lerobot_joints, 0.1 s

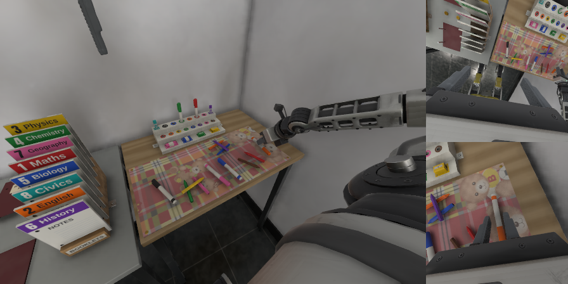R joints 40 100 -71 108 -120 28 -137, 399 -516 40, 57 -11 -81, -20 -98 0, 28. L joints 131 1 -96 55 -53 109 -122, 432 -11 420, 0 0 -100, 0 -100 0, 110. Torso joints 338. Base. Head -36 40. Camera 109 -49 460, 62 -45 -64, -58 -81 0
{"right_j1.pos": 40.4, "right_j2.pos": 99.7, "right_j3.pos": -71.1, "right_j4.pos": 108.4, "right_j5.pos": -120.1, "right_j6.pos": 28.2, "right_j7.pos": -136.7, "right_grip.pos": 25, "left_j1.pos": 131.0, "left_j2.pos": 1.2, "left_j3.pos": -96.2, "left_j4.pos": 55.0, "left_j5.pos": -52.5, "left_j6.pos": 108.7, "left_j7.pos": -122.1, "left_grip.pos": 100, "t1.pos": 337.8, "forward.pos": 0.0, "left.pos": 0.0, "turn_left.pos": 0.0, "pan.pos": -35.6, "tilt.pos": 40.0}

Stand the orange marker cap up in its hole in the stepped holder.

{"right_j1.pos": 39.7, "right_j2.pos": 97.8, "right_j3.pos": -72.6, "right_j4.pos": 107.1, "right_j5.pos": -124.2, "right_j6.pos": 26.8, "right_j7.pos": -133.5, "right_grip.pos": 25, "left_j1.pos": 131.0, "left_j2.pos": 1.2, "left_j3.pos": -96.2, "left_j4.pos": 55.1, "left_j5.pos": -52.5, "left_j6.pos": 108.7, "left_j7.pos": -122.1, "left_grip.pos": 100, "t1.pos": 337.8, "forward.pos": -0.2, "left.pos": 0.0, "turn_left.pos": 0.0, "pan.pos": -35.6, "tilt.pos": 39.9}
